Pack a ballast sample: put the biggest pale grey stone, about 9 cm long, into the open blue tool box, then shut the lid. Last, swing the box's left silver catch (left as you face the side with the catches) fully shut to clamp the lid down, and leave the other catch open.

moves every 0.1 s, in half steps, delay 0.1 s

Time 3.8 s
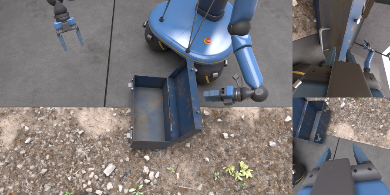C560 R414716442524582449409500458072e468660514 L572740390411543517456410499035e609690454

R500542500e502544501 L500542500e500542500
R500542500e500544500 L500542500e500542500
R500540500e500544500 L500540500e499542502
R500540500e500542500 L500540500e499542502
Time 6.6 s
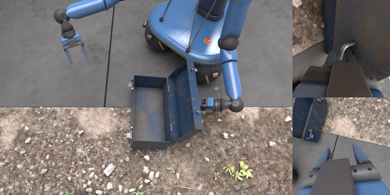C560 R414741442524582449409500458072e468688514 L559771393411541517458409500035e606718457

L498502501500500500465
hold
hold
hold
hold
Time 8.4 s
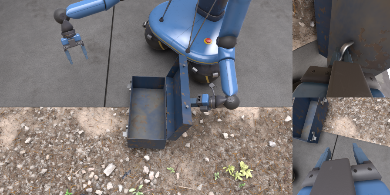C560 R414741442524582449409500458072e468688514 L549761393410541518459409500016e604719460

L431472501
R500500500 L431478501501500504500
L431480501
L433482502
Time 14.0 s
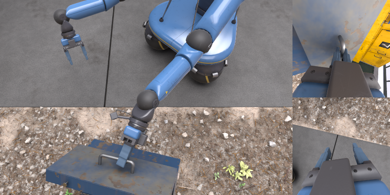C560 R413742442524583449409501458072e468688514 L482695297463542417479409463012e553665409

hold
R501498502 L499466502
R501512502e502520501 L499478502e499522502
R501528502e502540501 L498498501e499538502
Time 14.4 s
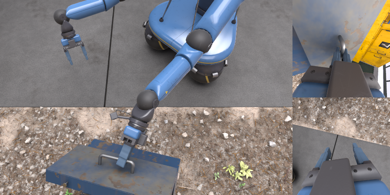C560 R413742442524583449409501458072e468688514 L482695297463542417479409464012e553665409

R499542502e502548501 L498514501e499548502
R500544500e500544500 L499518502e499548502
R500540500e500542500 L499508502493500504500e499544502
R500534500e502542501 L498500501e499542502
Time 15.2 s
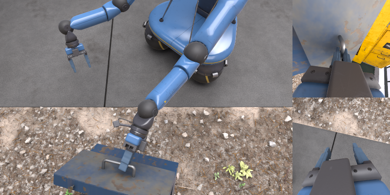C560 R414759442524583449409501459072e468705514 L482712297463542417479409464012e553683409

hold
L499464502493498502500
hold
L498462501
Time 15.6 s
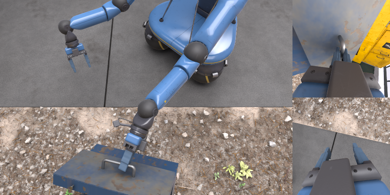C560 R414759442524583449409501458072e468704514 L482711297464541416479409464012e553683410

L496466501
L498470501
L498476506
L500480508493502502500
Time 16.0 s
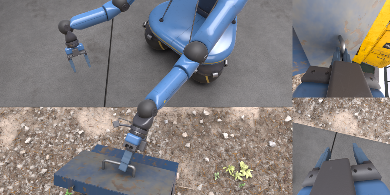C560 R414759442524583449409501458072e468704514 L482712297464541416479409465012e553682410

L503484511
L508482517
L512476524
L515470529
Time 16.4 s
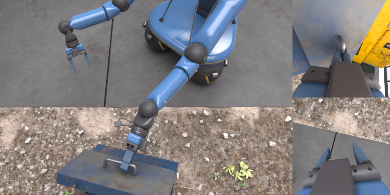C560 R413759442524583449409501458072e468704514 L483716300464541416479409465012e554688412

L516466532
L518466532
L518466532
L520468533
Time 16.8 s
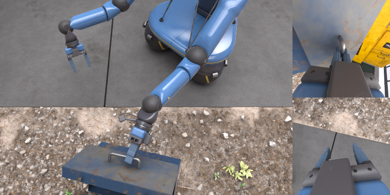C560 R414758442524583449409501458072e468704514 L487717306464541416479409465012e558699418

L519468535
L517470534
L515470529
L514470525
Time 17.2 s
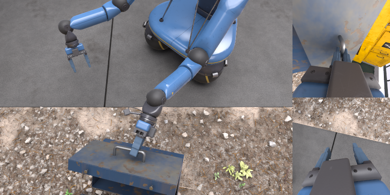C560 R414758442524583449409501458072e468704514 L491717312464540416479409465012e562707423

L510470517
L505470512
hold
hold
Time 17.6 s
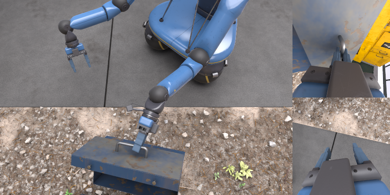C560 R414758442524583449409501458072e468704514 L493717316463540416480408465012e564711426

hold
L501472502
R499488502
R499478502e502488501 Le502488501
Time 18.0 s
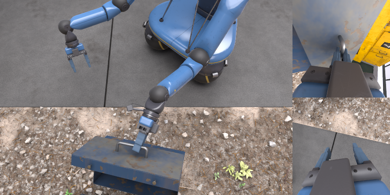C560 R414758442524583449409501458072e468704514 L493717316463540416480408465012e564711426

R502470501e502476501 Le501478502
R502464501e502468501 Le503472505
R502462501e502466501 Le503470505
R499458502e500462500 Le503468505
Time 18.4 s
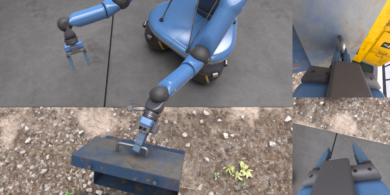C560 R414752442524583449409501458072e468700514 L493717316463540416480408465012e565707426

R499458502e500462500 Le503466503
R499460502e502466501 Le501468502
R502464501e502470501 Le501472502
R502470501e502476501 Le501476502
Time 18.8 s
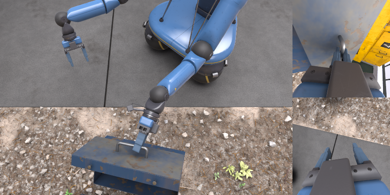C560 R413745442524583449409501458072e468692514 L493717316463540416480408466012e565700427

R501478502e502484501 L499470504
R499486502e502492501
hold
hold
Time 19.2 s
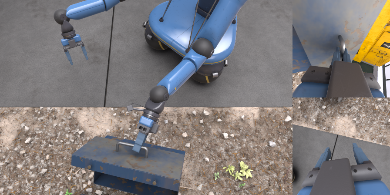C560 R413742442524583449409501458072e468688514 L493717316463540416480408465012e565696428

hold
L497470497
L491470489
L484470477494504500500
L478470467
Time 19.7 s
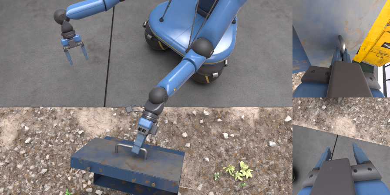C560 R413742442524583449409501458072e468688514 L492717314463540416480408465012e564695426

L482468468496504501500
L489468480
L500466500
L510466517
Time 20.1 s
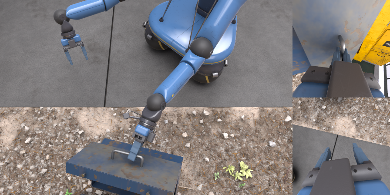C560 R413742442524583449409501458072e468688514 L489718308461540417479409466012e561687420

L517468530
L521470537
L523472538
R501494502 L521472537494504500500
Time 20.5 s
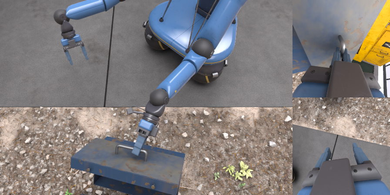C560 R413742442524583449409501458072e468688514 L493718314462540417480408465012e565694425

L521472537
L523472538
L525474538
L524476540
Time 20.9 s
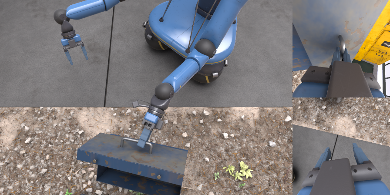C560 R413742442524583449409501458072e468688514 L498719322461540417480408466012e570702432

L524478540
L523480538
L522478533
L518478530
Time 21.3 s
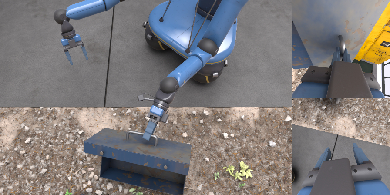C560 R413742442524583449409501458072e468688514 L503720329461539417481408466012e575708439

L514478525
L510478517
L506478510
hold
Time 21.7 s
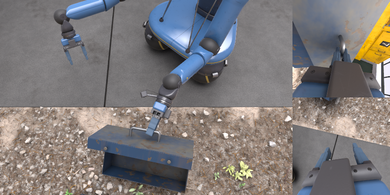C560 R414742442524583449409501458072e468688514 L505720333461539417481408466012e578710443

hold
hold
hold
hold
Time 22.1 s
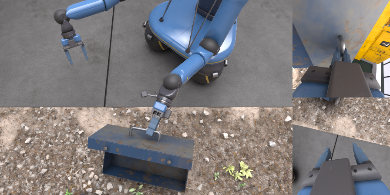C560 R413742442524583449409501458072e468688514 L505720333461539417481408466012e578711443

hold
hold
hold
L496476499
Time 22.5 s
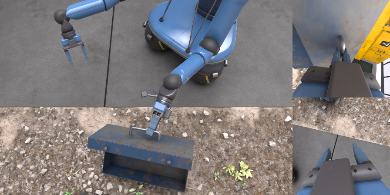C560 R413742442524583449409501458072e468688514 L505720333461539417481408466012e578711443

L490476491
L483474481495504496500
L475472470495506496500
L468468460495506496500
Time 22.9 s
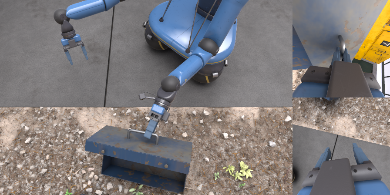C560 R414742442524583449409501458072e468688514 L503720329460539417480408466012e576709441

L465466455
L466466465494504498500
L471464484
L482466513496500501500
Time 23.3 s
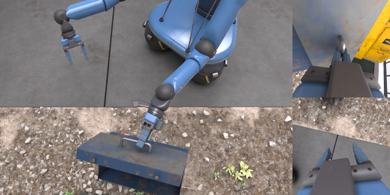C560 R413742442524583449409501458072e468688514 L495719320458540418477408467012e570702432

L490468543
L496474574495500503500
L503478592495500503500
L506480602497498503500
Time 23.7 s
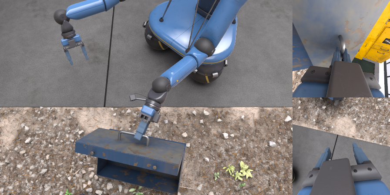C560 R413742442524583449409501458072e468688514 L494719331461540417478408467012e570704437

L507482600
L505484591496500501500
L505488576
L505486555494500498500
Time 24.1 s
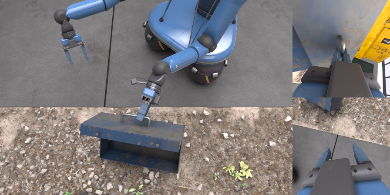C560 R413742442524583449409501458072e468688514 L496720351463539416481408465012e576712450

L504484537
L501480519
hold
hold
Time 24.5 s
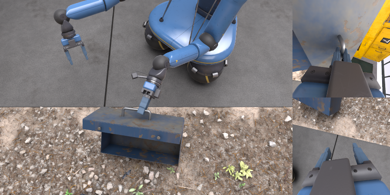C560 R414742442524583449409501458072e468688514 L496721357463539415481408466012e579714455

hold
L501478496
L499474487497502497500
L498468479497504497500
L496464476
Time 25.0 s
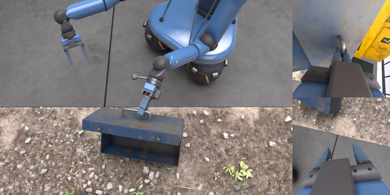C560 R413742442524583449409501458072e468688514 L496720355462539416481408466012e579714454

L502462492494502498500
L507466519494504498500
L515472550
L518478576496504501500
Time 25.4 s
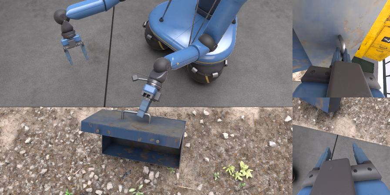C560 R413742442524583449409501458072e468688514 L496718353461540417479408466012e578714453

L522482590496504501500
L522482590496506501500
L520484583
L517488571
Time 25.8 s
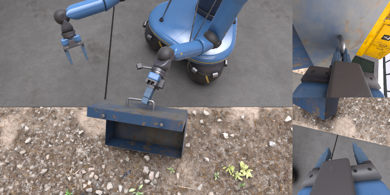C560 R414742442524582449409501458072e468688514 L501719370460539417479408467012e587718463

L512490551496504499500
L509488534
L505482518
hold
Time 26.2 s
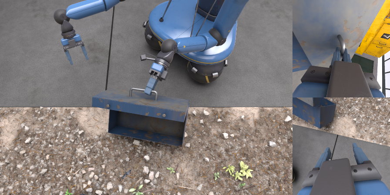C560 R413742442524582449409501458072e468688514 L503720381459539418479408467012e594719469

hold
hold
L501478496
L499474489495502496500
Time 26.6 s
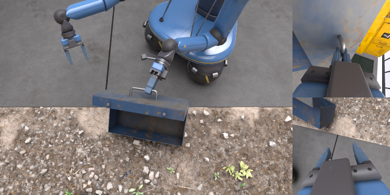C560 R413742442524583449409501458072e468688514 L503720382458539418479408467012e594719469

L499470487495504496500
L502468492497504497500
L511470513497506497500
L520472539494506498500
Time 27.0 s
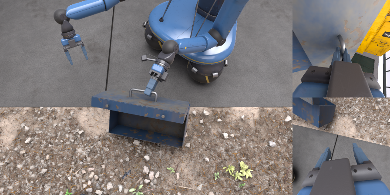C560 R413742442524583449409501458072e468688514 L503719379457540419477408467012e593719468

L529480565496508501500
L531482580496510501500
L531484580496510501500
L528484570496508499500
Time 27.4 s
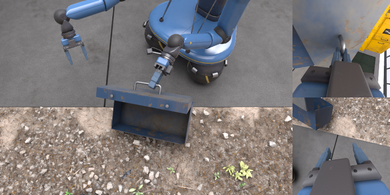C560 R414742442524582449409501458072e468688514 L508718390453539421476408469012e602720474

L521486550496506499500
L512486530
L506488516497504497500
hold
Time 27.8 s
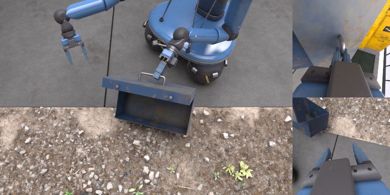C560 R414742442524582449409501458072e468688514 L513719401451539422477408469012e611720478

L503484505495504495500
hold
hold
hold
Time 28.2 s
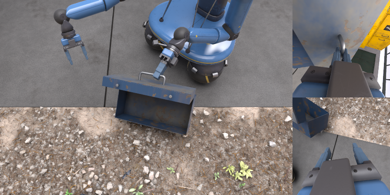C560 R413742442524582449409501458072e468688514 L513719402450539423476408469012e612720479

hold
L503484503
L502484499
L500482494
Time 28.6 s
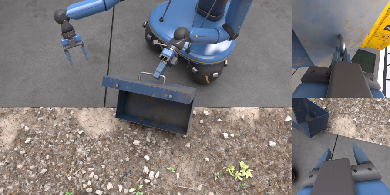C560 R413742442524582449409501458072e468688514 L513719401450539423476408469012e612720479

L496480484
L494478476
L491476466
L487470457
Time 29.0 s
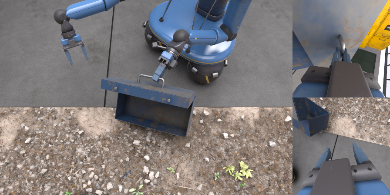C560 R413742442524582449409501458072e468688514 L511718396449540424475408469012e609720478

L485460452
R502496501 L484450448
R509500496499504502500 L486440448
R522508490502508501500 L487434451
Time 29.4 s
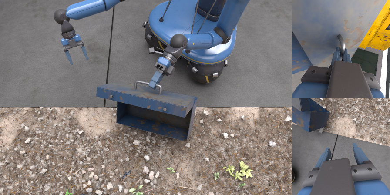C560 R414742442524583449409500459072e468688514 L507714385450541424472409469012e600720472

R540522482504512501500 L488430449
R555532474504516501500 L489428445493500504500
R568540467506520500500 L494432440
R572542464506524502500 L498436435494502500500
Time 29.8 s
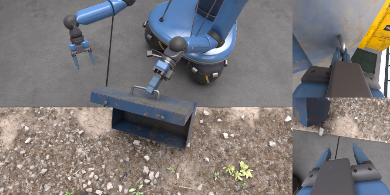C560 R422747438519584449406501467072e476695514 L505706374449540424473409469012e590718464

R574542465506524502500 L502444428
R574542465506522500500 L505448423494502500500
R572542464506522500500 L506452419495504503500
R574544465506522502500 L507454417495504503500
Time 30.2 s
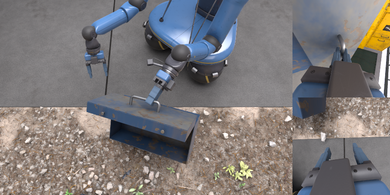C560 R440759429509587452401503486072e490704514 L505699355447541426471409470012e583715452

R574542465506524502500 L509454415493504502500
R574542465506524500500 L509454415493504502500
R574542467506522500500 L508454421
R574542467506522502500 L508454429493502502500
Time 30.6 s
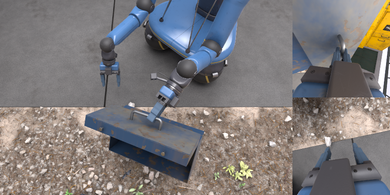C560 R456770421500590457400502504072e500708513 L506695336443541428470409471012e579709439

R574542465506524502500 L506456443
R572540464506524500500 L506458458495502503500
R569536468506520500500 L503460474495502503500
R562532472506518502500 L502464486
